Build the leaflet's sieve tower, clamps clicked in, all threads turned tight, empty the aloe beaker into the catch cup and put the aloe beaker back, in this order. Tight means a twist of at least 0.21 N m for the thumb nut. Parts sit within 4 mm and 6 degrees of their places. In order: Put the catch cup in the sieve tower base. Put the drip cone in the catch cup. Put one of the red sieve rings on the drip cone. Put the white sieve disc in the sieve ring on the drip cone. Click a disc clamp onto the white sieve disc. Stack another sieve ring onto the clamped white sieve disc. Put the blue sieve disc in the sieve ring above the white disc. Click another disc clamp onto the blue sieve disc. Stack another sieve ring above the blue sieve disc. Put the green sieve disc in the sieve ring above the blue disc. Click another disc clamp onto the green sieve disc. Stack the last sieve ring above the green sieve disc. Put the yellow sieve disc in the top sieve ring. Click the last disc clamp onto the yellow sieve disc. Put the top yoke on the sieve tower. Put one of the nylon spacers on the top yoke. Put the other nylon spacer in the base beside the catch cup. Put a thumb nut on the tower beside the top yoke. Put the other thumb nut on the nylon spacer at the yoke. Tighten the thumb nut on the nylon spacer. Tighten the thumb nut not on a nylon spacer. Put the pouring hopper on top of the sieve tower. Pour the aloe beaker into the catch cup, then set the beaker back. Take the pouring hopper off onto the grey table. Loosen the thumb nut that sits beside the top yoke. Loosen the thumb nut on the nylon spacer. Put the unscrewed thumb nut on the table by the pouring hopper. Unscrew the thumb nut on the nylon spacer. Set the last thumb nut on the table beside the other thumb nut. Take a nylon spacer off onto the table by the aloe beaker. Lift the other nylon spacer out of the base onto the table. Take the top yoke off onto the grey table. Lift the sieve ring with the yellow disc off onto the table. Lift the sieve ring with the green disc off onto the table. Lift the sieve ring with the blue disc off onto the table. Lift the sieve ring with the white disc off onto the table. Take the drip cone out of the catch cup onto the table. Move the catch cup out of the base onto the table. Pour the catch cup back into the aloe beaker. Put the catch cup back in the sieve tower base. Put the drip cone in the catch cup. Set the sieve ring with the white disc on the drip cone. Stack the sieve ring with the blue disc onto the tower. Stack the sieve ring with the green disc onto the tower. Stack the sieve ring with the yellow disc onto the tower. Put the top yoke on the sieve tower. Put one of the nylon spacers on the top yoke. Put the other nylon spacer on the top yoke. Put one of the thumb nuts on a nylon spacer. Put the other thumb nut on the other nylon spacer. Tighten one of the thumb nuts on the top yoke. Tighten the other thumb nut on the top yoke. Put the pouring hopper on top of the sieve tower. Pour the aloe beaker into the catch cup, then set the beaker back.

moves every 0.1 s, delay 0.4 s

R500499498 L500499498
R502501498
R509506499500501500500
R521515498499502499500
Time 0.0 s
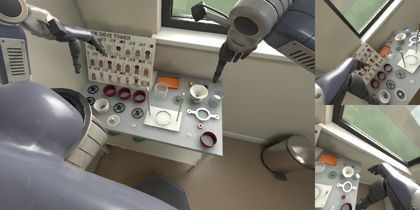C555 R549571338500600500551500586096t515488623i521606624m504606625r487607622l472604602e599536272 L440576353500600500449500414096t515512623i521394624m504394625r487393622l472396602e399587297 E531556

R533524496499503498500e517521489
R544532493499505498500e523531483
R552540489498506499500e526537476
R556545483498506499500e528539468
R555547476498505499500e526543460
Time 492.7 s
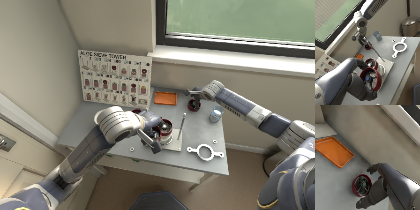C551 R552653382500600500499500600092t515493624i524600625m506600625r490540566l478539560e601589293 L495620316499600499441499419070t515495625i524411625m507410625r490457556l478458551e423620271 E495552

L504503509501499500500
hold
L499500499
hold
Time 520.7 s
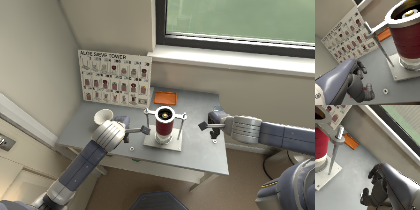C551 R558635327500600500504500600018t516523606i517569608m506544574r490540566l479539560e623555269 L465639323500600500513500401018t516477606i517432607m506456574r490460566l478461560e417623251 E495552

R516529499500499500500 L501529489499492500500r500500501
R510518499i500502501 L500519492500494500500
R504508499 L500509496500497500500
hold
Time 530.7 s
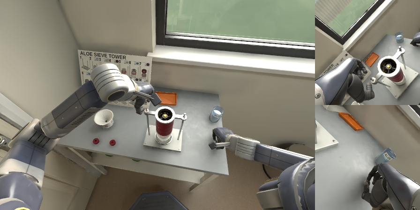C551 R572666326500600500499500600005t517532606i518560608m506544567r490540560l479539554e623573256 L487603335500600500459500409017t517476606i517431608m506457574r490458564l479462558e410592295 E495552

Lt501524517i501472516m498473543r500501501
Lt498531513i504470510m499448545
Rr499501499 Lt500526505i505483503m500444529
Lt498514499i506492499m502463508
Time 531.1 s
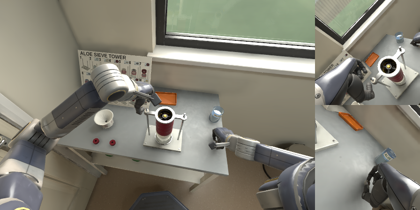C551 R572666326500600500499500600005t517532606i518560608m506544565r490541559l479540553e623573256 L487603335500600500459500409019t517477608i517428611m506457576r490459565l479461559e410592295 E495552

Lm502482500
Lt498502499
hold
hold
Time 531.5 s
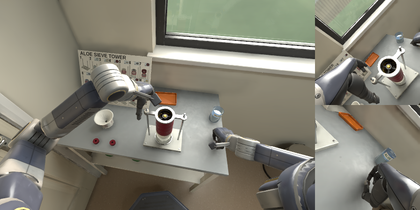C551 R572666326500600500499500600005t518532606i518560608m506545564r490542558l478541552e623573256 L487603335500600499459500409093t517509624i521397625m505405626r490460566l479461560e410592295 E495552

hold
hold
hold
hold
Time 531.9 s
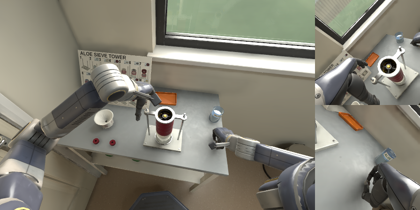C551 R572666326500600500499500600005t518532606i518560608m506545564r490542557l478541552e623573256 L487603335500600500459500409096t515512623i524395624m507394625r490460566l479461560e410592295 E495552

hold
hold
hold
hold
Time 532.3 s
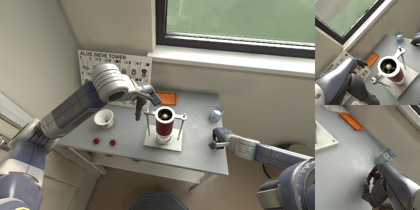C551 R572666326500600500499500600005t518532606i518560608m506545564r490542557l478541552e623573256 L487603335500600500459500409096t515513623i524395624m507394625r490460566l479461560e410592295 E495552

hold
hold
hold
hold
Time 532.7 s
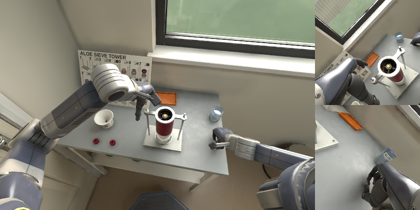C551 R572666326500600500499500600005t518532606i518560608m506545564r490542557l478541552e623573256 L487603335500600500459500409096t515513623i524395624m507394625r490460566l479461560e410592295 E495552

hold
hold
hold
hold
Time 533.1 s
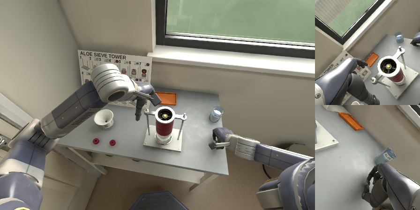C551 R572666326500600500499500600005t518532606i518560608m506545564r490542557l478541552e623573256 L487603335500600500459500409096t515513623i524395624m507394625r490460566l479461560e410592295 E495552

hold
hold
hold
hold
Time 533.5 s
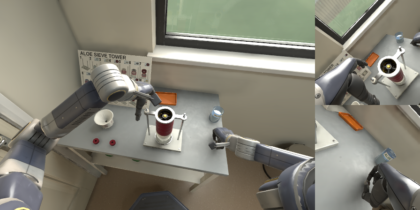C551 R572666326500600500499500600005t518532606i518560608m506545564r490542557l478541552e623573256 L487603335500600500459500409096t515513623i524395624m507394625r490460566l479461560e410592295 E495552

R496492499 L493504500500499500500t500486502i500512501m500508500
R492484500501499500500 L486509503500497500500t500482502i500516501m500512500
R487472500 L475517506501492500500t500484501i500514501m500512500
R482462501500499500500i501495497e503474516 L465524507501487500500t500488500i500512500m500512500e483517474
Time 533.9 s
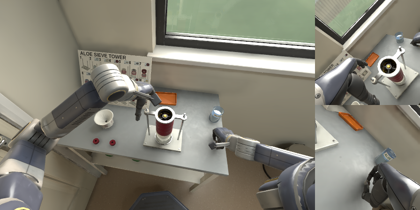C551 R572666326500600500499500600005t518532606i518560608m506545564r490542557l478541552e623573256 L487603335500600500459500409096t515513623i524395624m507394625r490460566l479461560e410592295 E495552

R479456501500498500500e502468521 L463532502500484500500t500488500i500512500m500512500e483521467
R477454501e500468521 L465537495500484500500t500492500i500511500m500512500e488525461
R477453501500499500500 L469541488500483500500t500494500i500505500m500512500e493528455
R477453501500498500500 L472542483500483500500t500497500i500504500m500505500e498528452
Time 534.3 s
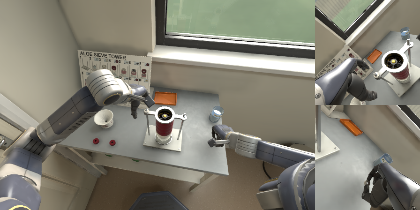C551 R568657326500600501498499600005t518532606i518560608m506545564r490542557l478541552e623569257 L479609337500600500467500406072t515495624i524410625m507406625r490460566l479461560e407595290 E495552

R476454501500498500500 L473542482500483501500t500497500m500505500e500525451
R475455501 L472541484500484501500t501500500i500501500m500501500e502520452
R473456501500498500500 L472539487500484500500t500495500i500503500m500504500r500500499l500500499e502515455
R470458502e490485521 L471538488500484500500t500499500i500501500m500501500r499500500l499500500e501509460
